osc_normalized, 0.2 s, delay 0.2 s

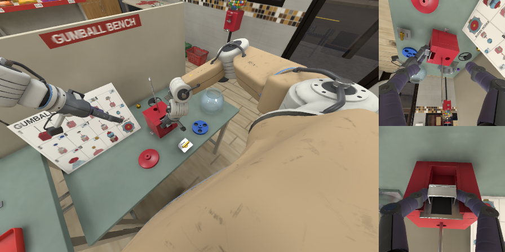R 461 -278 110, 48 -4 -88, 4 100 -3, 37, tips 0 -27 145, 0 27 146. L 474 -59 334, 16 -47 -87, 94 34 0, 76, tips 0 47 146, 0 -45 147. Base. Head -44 53. Camera 72 -54 665, 43 -42 -80, -70 -71 0

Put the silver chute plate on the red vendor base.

[0.002, 0.003, -0.142, 0.000, 0.000, 0.000, 0.64, 0.000, 0.000, 0.000, 0.000, 0.000, 0.000, 0.000, 0.000, 0.000, 0.000, 0.000, 0.000, -0.21, 0.000, 0.000, 0.000, 0.000, 0.000, 0.000, 0.000, 0.000, 0.000, 0.000, 0.000]
